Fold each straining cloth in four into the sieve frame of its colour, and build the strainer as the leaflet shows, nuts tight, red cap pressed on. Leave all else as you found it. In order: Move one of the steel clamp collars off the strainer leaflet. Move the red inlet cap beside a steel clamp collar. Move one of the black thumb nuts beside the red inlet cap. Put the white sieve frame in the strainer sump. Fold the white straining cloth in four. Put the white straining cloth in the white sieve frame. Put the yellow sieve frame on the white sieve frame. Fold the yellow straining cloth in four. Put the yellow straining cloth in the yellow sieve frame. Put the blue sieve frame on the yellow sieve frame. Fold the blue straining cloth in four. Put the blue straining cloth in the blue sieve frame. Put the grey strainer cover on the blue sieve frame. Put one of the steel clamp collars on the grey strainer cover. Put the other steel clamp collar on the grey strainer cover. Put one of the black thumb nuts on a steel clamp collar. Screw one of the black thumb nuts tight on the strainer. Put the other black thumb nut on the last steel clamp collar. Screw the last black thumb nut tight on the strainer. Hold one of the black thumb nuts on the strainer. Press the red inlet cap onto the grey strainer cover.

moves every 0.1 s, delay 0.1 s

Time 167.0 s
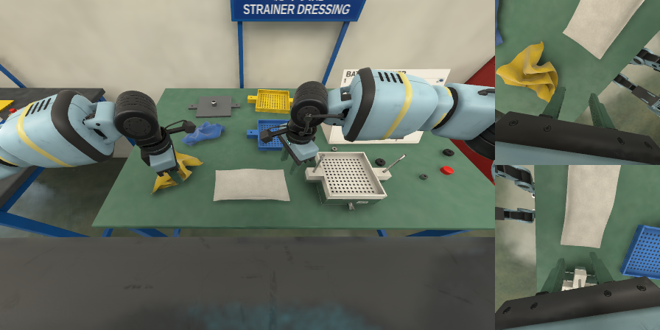C555 R533612327500600500469500595045e604545299 L451611317502600501543501410045e380558283 E500554

R492504513500517500500 L516505496501489499500
R492503513500517500500e489499506 L516504496501489499500
R493504513500518500500 L516503496501489498500
R493504513500518500500 L517503496501489498500
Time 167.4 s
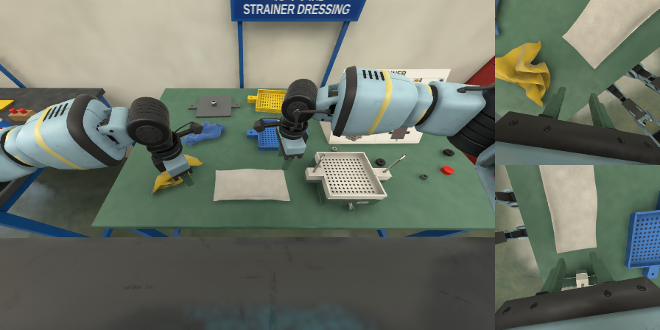C555 R530613332500600499495501600045e599545301 L458613315503600503557501418045e384560286 E500554

R493503513501517500500 L516503496501489499500
R492504512501517500500 L516504496500489499500
R492504512500517500500 L516504496500488498500
R492504512500517500500 L516504496501488498500
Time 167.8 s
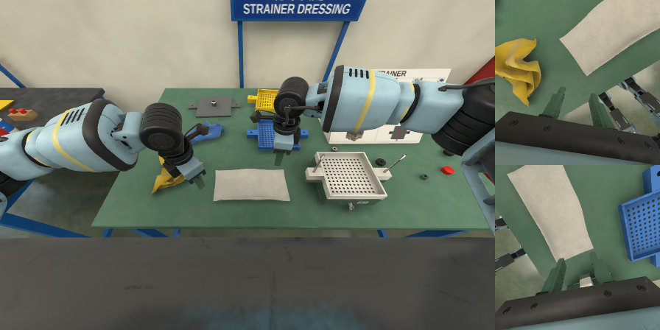C555 R527614337500600500518500598045e595546303 L464614314504600505569501428045e387562289 E500554

R493503513500517500500 L516504496501489499500
R492504512500517500500 L516504496501489499500e512502507
R492505512500517500500 L516505497501489499500
R492506510500517500500 L517506498501489499500
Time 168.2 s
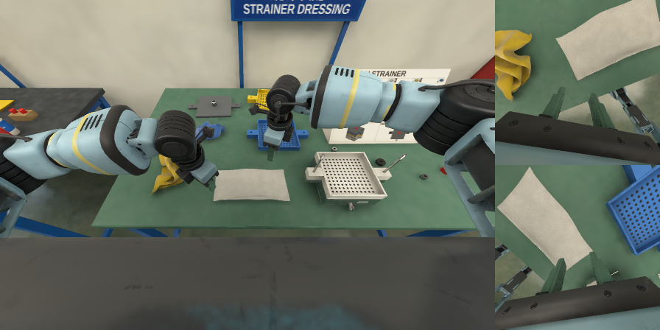C555 R523617344500600499546501589045e588548305 L472617312504600508582501443045e394564293 E500554

R492507508500517500500 L518508498501489499500
R491508506499517499500 L518508499501489499500
R490510503499517499500 L518509499501489499500
R490512501498517499500 L518511500501490499500
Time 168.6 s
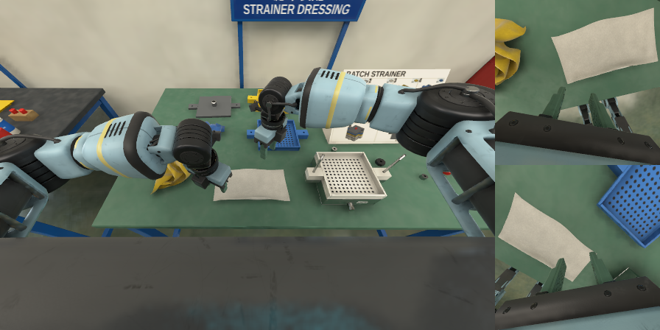C555 R519621346501600497567501574045e582551306 L480620312504599509590500457045e401568296 E500554

R490513500498517499500 L518511501502490499500
R489514499497517498500 L519513502502489499500
R489514498497517498500 L520514502501489499500
R489514498497516499500 L519514502501490499500
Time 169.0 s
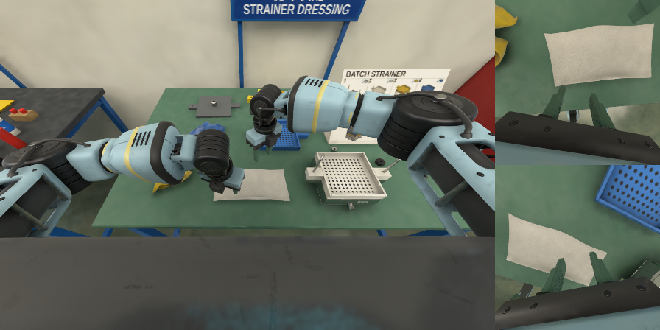C555 R515626346502600493584502554045e575555307 L488626312503599512596500472045e410573298 E500554

R489514498497516499500 L519514502501490500500
R489513498497517498500 L520514502502489500500e521508504
R489514498498517498500 L520514502502489499500
R489514498498517499500 L519515503501490499500
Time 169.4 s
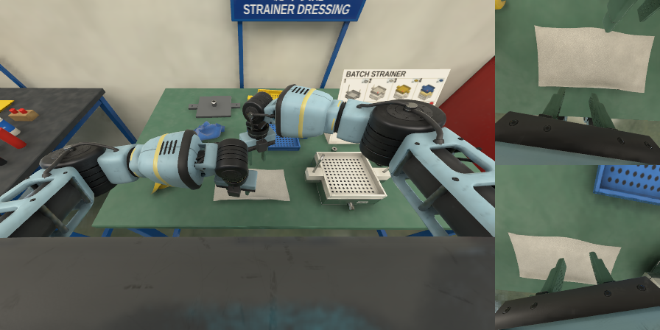C555 R510633345502599488595502531045e569559307 L497632313502599515599500488045e419578300 E500554

R489514498497516499500 L519515502501490500500
R490512499497514499500 L517512502502491500500
R492509499498512499500 L514509502501493499500
R495506499499508499500 L509506501501495499500
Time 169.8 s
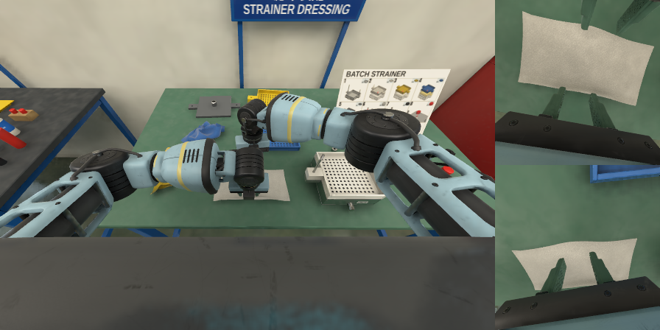C555 R506638344501599483600501509045e563563307 L504638314500599516600500502045e427582299 E500554

R497504499500505499500 L506505500501497500500
R498502500500503500500
hold
hold
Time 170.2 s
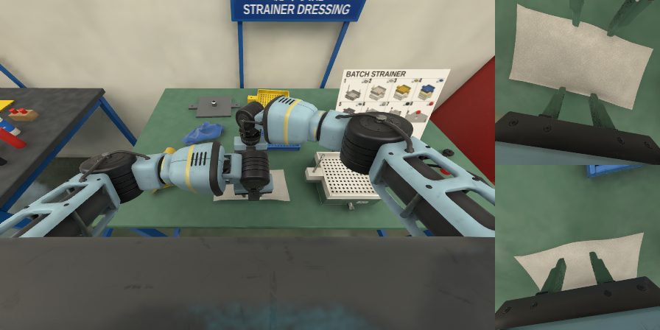C555 R505639344500599483600501504045e562564306 L505639314499598517600500504045e429583299 E500554

hold
R500502500 L500501501
R500503499 L500503502
R500506498 L500506502
R500508498 L500508502
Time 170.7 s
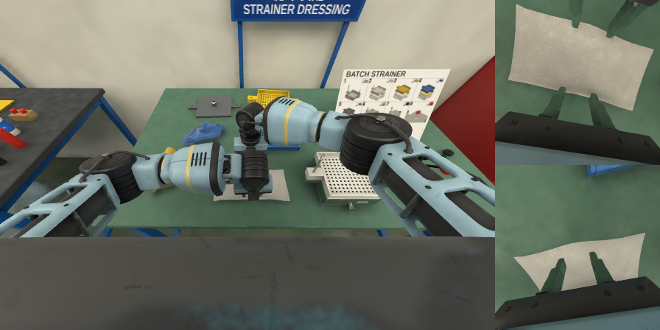C555 R505640344500599483600501504045e562564306 L506640315499598517600500504045e429583299 E500554

R500510498 L500510503500499500500
R500510497500499499500 L500510504
R500509497 L500509503
R500507498 L500507502
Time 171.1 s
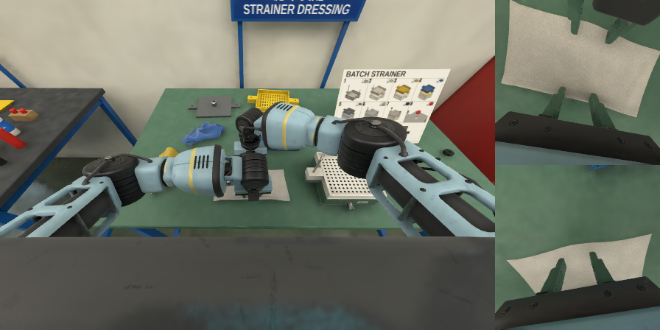C555 R505644342501599483600500505045e561567306 L506644316499598517600500505045e429585298 E500554

R501506499 L500505502
L500504501
R500502500
hold
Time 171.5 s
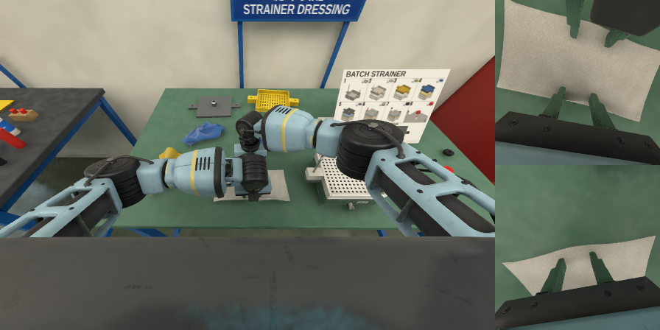C555 R505646342501599483600500505045e561567306 L505646317499599517600500505045e430586298 E500554

hold
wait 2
R500502499 L500502501
R500503499 L500503501
R500504500 L500504501
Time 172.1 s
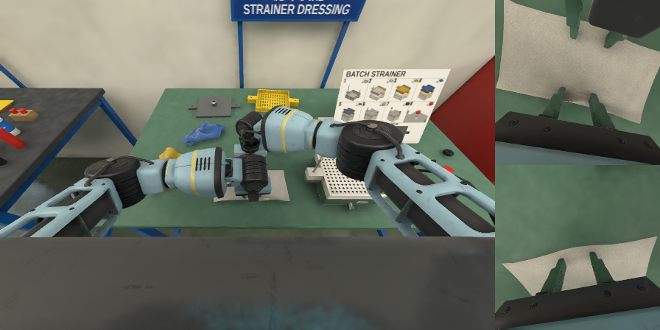C555 R505647342501599483600500505045e561568306 L505646317499598517600500505045e430586298 E500554

R500503500 L500504500
R500503499
R500504500 L500502500
L499502500
L499503500
R500503500
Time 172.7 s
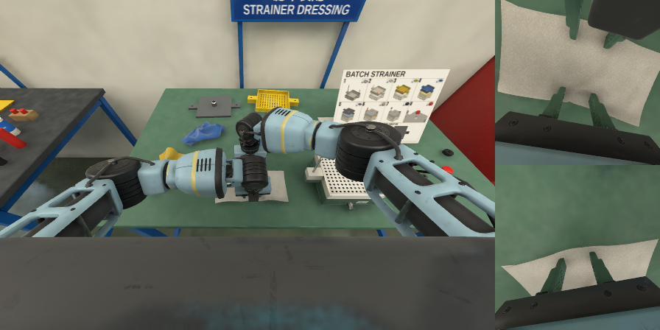C555 R505647342501599483600500505045e561568306 L505647317499598518600500505045e430586298 E500554

L500503501499500500500
hold
hold
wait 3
R500502500500500500493 L499503500500500499493
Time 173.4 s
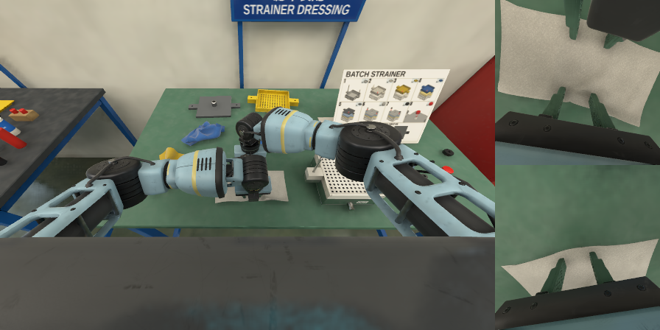C555 R505647342501599483600500505045e561568306 L506647317499599517600500505045e430586298 E500554

hold
R500503500500500500493 L500504500500500500493
hold
R501503500500500500493 L500503500500501500493
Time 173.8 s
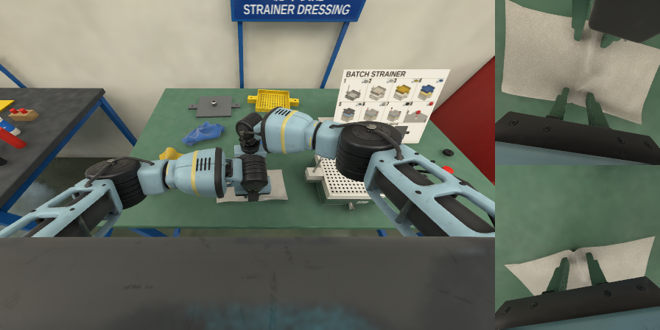C555 R505647342501599483600500505031e561568306 L505647317499599517600500505032e430586298 E500554

hold
R501503500500500500493 L500503501500500499493
hold
R501503500499500499493 L500503500500500500493
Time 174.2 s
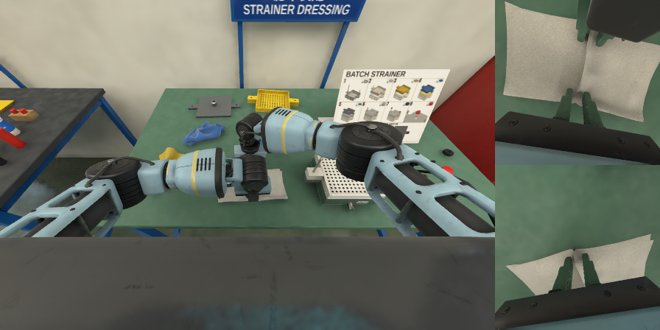C555 R505647342501599484600500505018e561568306 L506647317500599517600500505019e430586298 E500554

L500504500
R500504499500500500495 L500504500500500500495
hold
R501503500500500500497 L500503500500500500497
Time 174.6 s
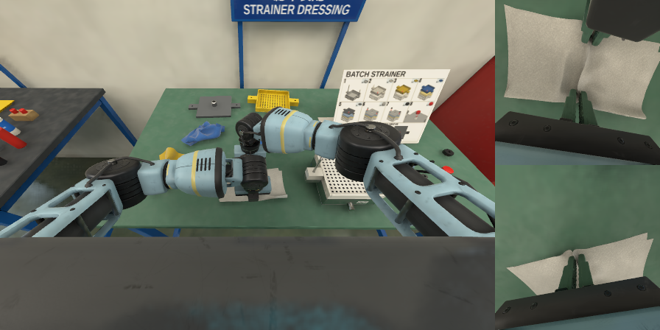C555 R505647342501599484600500505005e561568306 L506647318500599517600500505007e430587298 E500554

hold
L499504500500500500497
hold
hold
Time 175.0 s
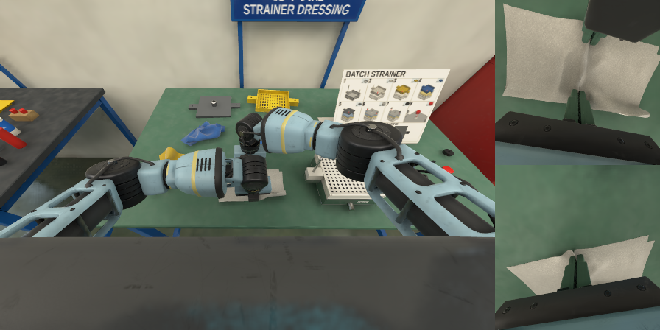C555 R504647342501599484600500505002e561568306 L506647317500598517600499505002e430587298 E500554

R501504499
L499503500
L499504500
R501503500
hold
hold
R501504499
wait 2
R501503500
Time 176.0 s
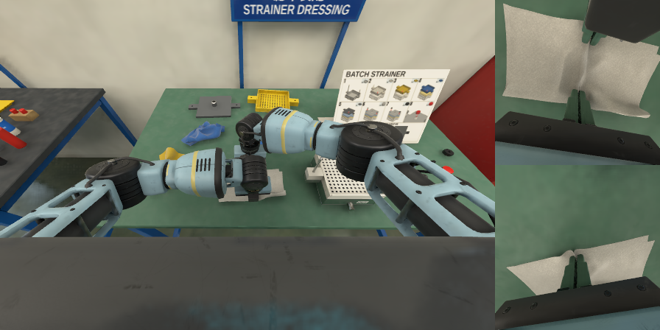C555 R505647342501599484600500505002e561568306 L506647317500598517600499505002e430587298 E500554

hold
L499503500
R501504499
hold
L499504500
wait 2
R501502500 L499502500
R501500500 L499500500
R501497499 L499497500
R501493499 L499493500
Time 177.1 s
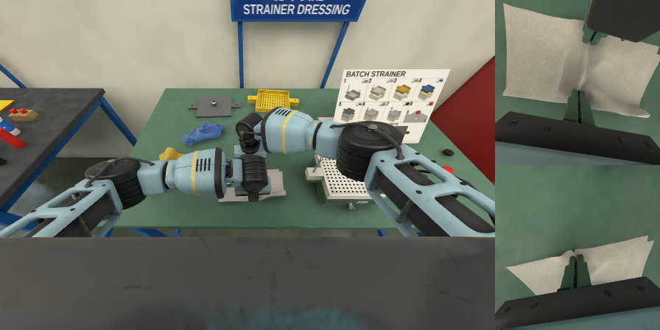C555 R505647342501599484600500505002e561568305 L506647317500599517600499505002e429587297 E500554

R500490500 L500490500
R500489500 L500489500
R500489500 L500489500
R500489500 L500489500
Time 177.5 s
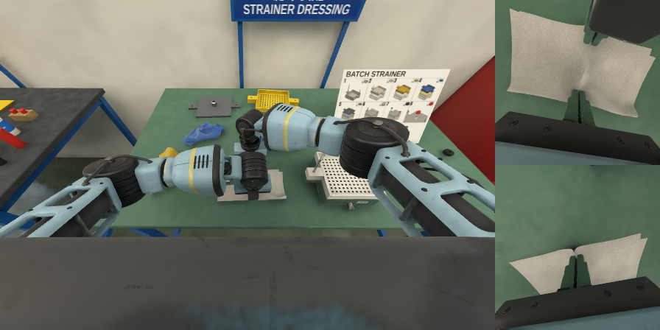C555 R505643342501599484600500505002e563565306 L505643317500598517600500505002e429585298 E500554

R500490500 L500489500
R500490499 L500489500
R500491499 L500491500
R500492500 L500493500
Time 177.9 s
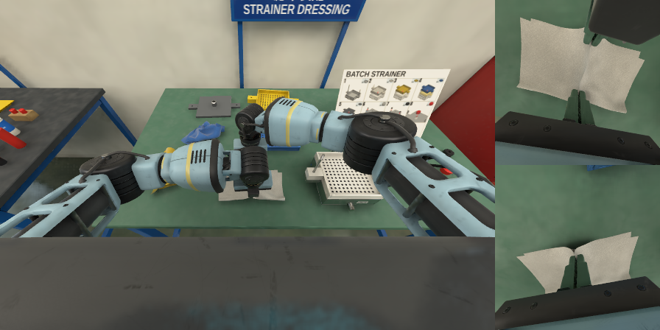C555 R505638342501599484600500505002e564563307 L505638317500598517600500505002e429583299 E500554

R500495500 L500495500
R500497500 L500497500
hold
hold
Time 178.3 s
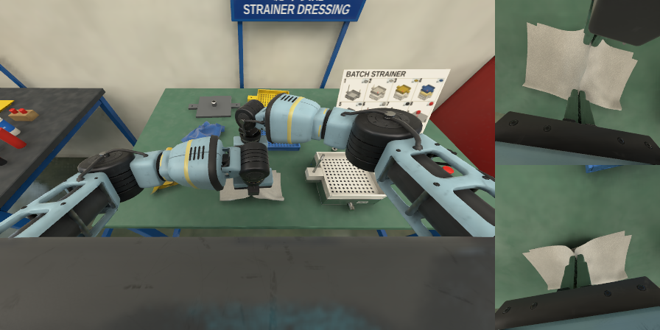C555 R505636342501599484600500505002e564562307 L505636317500599517600500505002e429582300 E500554

hold
R500502500 L500502500
R500504500 L500504500
R500507500 L500507500
R500509500 L500509500
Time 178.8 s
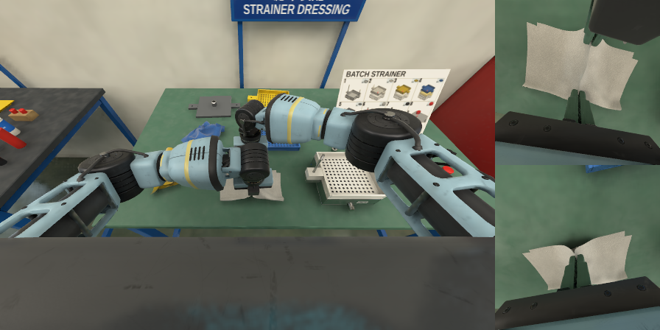C555 R505637342501599483600500505002e564563307 L505637317500599517600500505002e429583299 E500554

R500511500 L500511499
R500512500 L500511500
R500511500 L500511500
R500509500 L500509500
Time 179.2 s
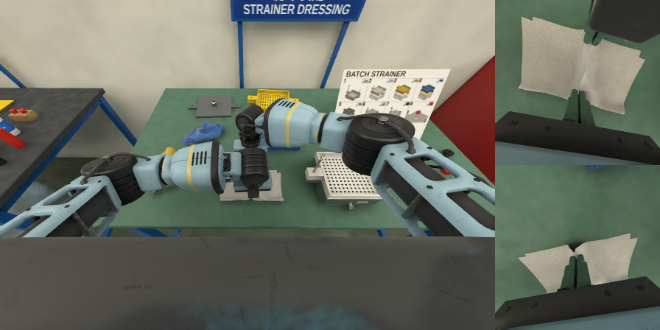C555 R505641342501599483600500505002e563565306 L505641317500599517600500505002e429585298 E500554

R500506500 L500506500e500500501
R500504500 L500504500
hold
hold
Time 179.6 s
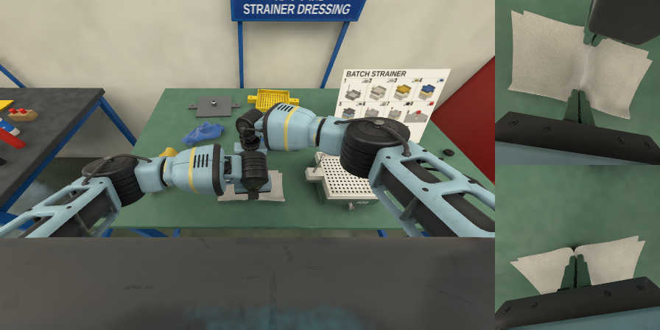C555 R505644342501599483600500505002e563566306 L505643317500599517600500505002e429585298 E500554

hold
R500500500500500500523 L500500500499500500523
hold
L501500500500500500500
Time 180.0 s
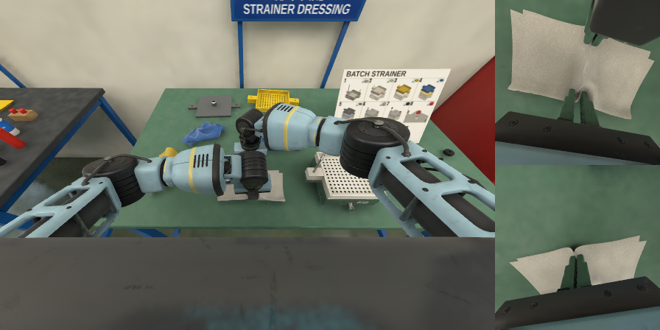C555 R505644342501599483600500505016e563566306 L505643317500599516600500505025e429585298 E500554

hold
hold
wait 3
R500495500 L500495499
R500489501 L499488499
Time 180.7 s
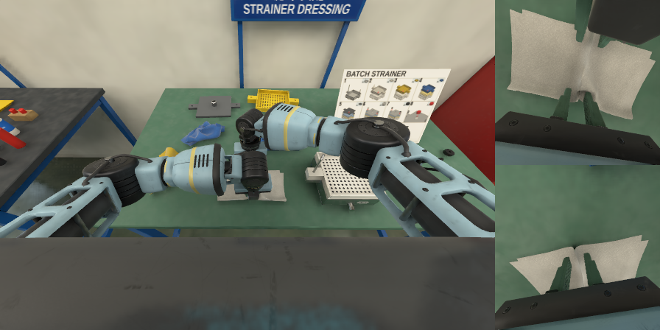C555 R505643342501599483600500505025e563566306 L506643317500599517600500505025e429585298 E500554

R500481502 L499481498
R501478502 L498477498500501500500
R503477502500497500500 L495476498499504500500
R506480502501493501500 L491481498498508501500
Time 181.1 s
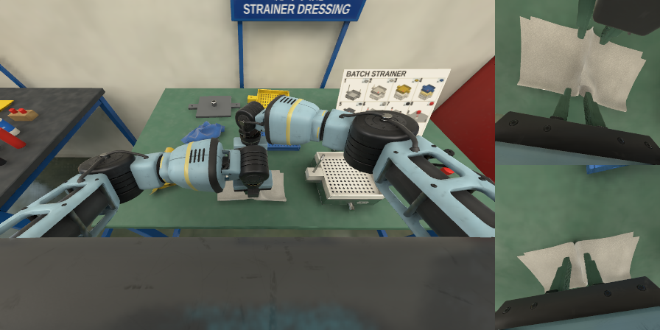C555 R505635343501599484600500505025e565561307 L505635316500599517600499503025e427581300 E500554

R510487501502489501500 L487488499497512501500
R514493501502486501500 L484493501497515501500
R515496501503484501500 L482496501497517502500e481489500
R515496501503484501500 L481496500496517502500e482488500
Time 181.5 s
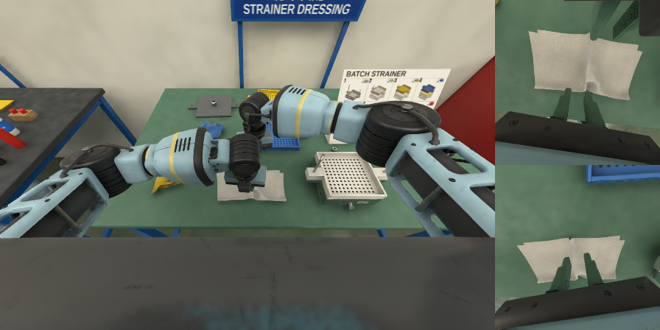C555 R509630343502599486598501520025e569558307 L500630316501599513599500487025e422578300 E500554

R515497501503484501500 L481496500496517501500
R515498501503484502500 L481497500496517501500
R515497501503484502500 L481496501497517502500
R516496501503484501500 L482496501497516502500
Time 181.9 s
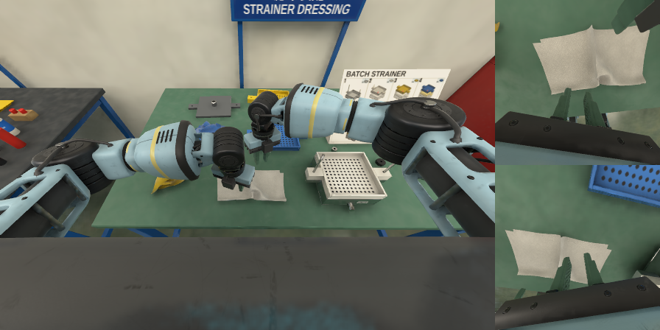C555 R517629344502600493589502546025e579556306 L490628316502600506591501459025e413573299 E500554

R515496501503484501500 L482497501496516501500
R514496501503484502500 L483497501496517501500
R514497499502484502500 L486497503498517501500
R513498498502484501500 L490498505499517501500
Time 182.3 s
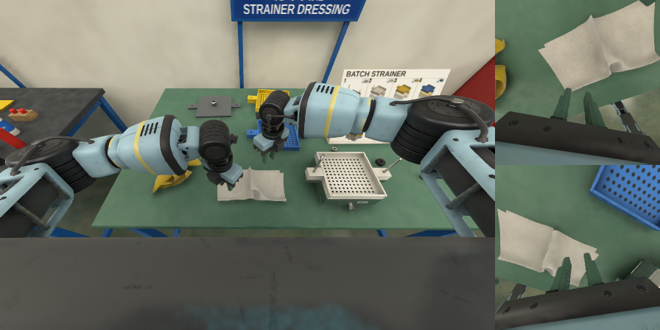C555 R522627344501600497577501564025e585555305 L484627316501600501580500440025e408571298 E500554

R510499495502484501500 L493499506499517501500
R507499493501484500500 L495500507500517501500
R506499491500484500500 L496500508500517500500
R505500489500484500500 L497500508500517500500e499493502
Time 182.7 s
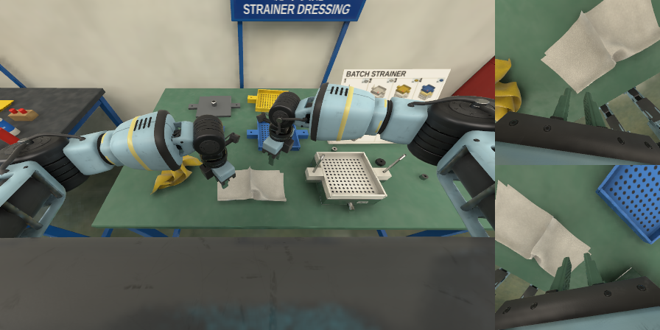C555 R527626342500600500559500581025e591554304 L480626319500600500562500421025e406569298 E500554

R504500488500484500500 L497500508500517500500
R504500488500484500500 L497500507500517500500
R504500488500484500500e507495497 L496500508501517500500
R504500488500484500500 L496500508501517500500
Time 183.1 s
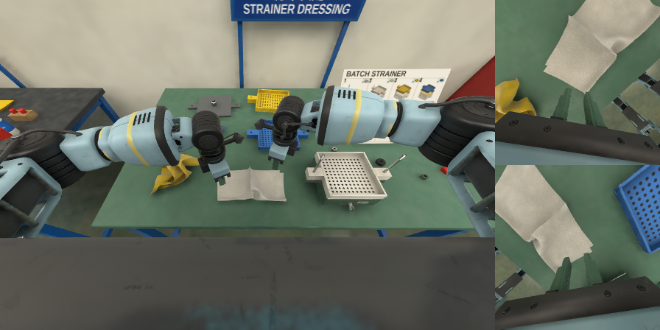C555 R529626336500600500534500594025e596553302 L478626323501600500536499407025e405567298 E500554

R504500489500484500500 L497500508500517501500
R504501489499484500500 L497501507500517501500
R503500490499486500500 L497500506500515500500
R502500492500489500500 L497500505500512500500
